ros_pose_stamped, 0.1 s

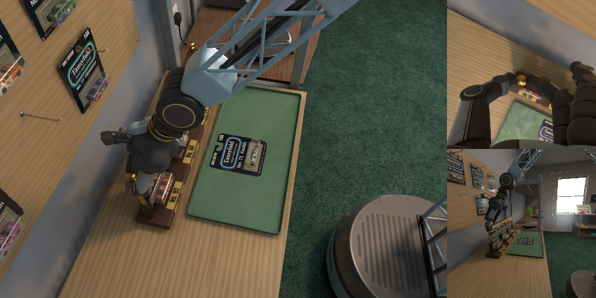R 959 201 1032, 51 11 -86, 32 -95 7, 18, tips 0 -23 175, 30 96 176, 0 19 177, -30 94 177. Base. Camera 682 560 1700, 10 -56 -82, -99 -15 -2
pose: {position: {x: 0.9589, y: 0.2010, z: 1.0320}, orientation: {x: -0.949, y: -0.165, z: -0.268, w: 0.010}}
gripper: {position: 0.0181}
thumb: {thumb_x: 0.0000, thumb_y: -0.0226, thumb_z: 0.1748}
index: {index_x: 0.0303, index_y: 0.0955, index_z: 0.1759}
middle: {middle_x: 0.0000, middle_y: 0.0188, middle_z: 0.1774}
ring: {ring_x: -0.0303, ring_y: 0.0945, ring_z: 0.1766}
base: {forward: 0.0000, left: 0.0000, turn_left: 0.000}

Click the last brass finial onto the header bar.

pose: {position: {x: 0.9588, y: 0.2009, z: 1.0307}, orientation: {x: -0.949, y: -0.165, z: -0.268, w: 0.010}}
gripper: {position: 0.0259}
thumb: {thumb_x: 0.0000, thumb_y: -0.0256, thumb_z: 0.1748}
index: {index_x: 0.0303, index_y: 0.1075, index_z: 0.1699}
middle: {middle_x: 0.0000, middle_y: 0.0228, middle_z: 0.1774}
ring: {ring_x: -0.0303, ring_y: 0.1075, ring_z: 0.1696}
